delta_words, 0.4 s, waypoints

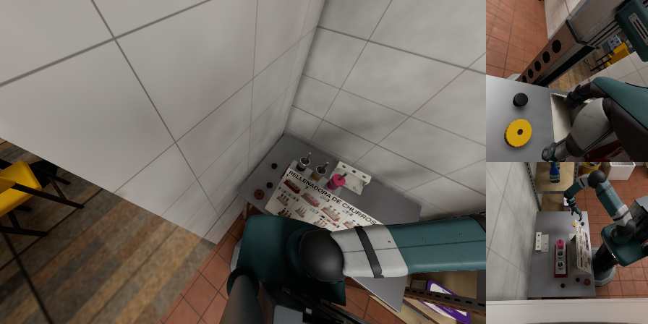R 612 769 32, 0 99 11, -98 2 -22, 78, tips 15 0 124, 23 93 126, 6 94 126. Base. Camera 931, 0 86 51, 100 0 0

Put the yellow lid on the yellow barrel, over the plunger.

R right 8 down 144 near 12 cw 2 tipleft 1 open 1t500500500m500500500 B500500500
